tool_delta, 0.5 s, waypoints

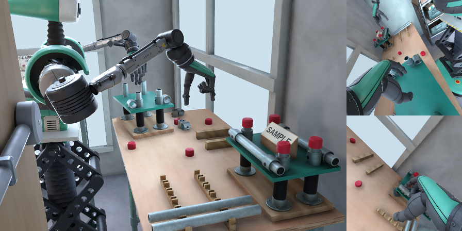R 77 283 1012, 0 100 0, 91 0 42, 55, tips 15 -1 124, 15 94 126, 6 44 75, -10 40 67, -21 39 59. L -191 330 1539, -3 100 -1, -46 -1 89, 54, tips 15 -12 124, 24 -81 126, 7 -82 126, -10 -40 66, -21 -39 60. Base. Camera 566, -1 32 95, 100 3 0

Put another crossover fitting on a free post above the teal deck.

R500500500500500500499t500501500i500500500m500500500r500500500l500500500 L358528558501498493501t500501500i500500500m500500500r500500500l500500500 B500500500
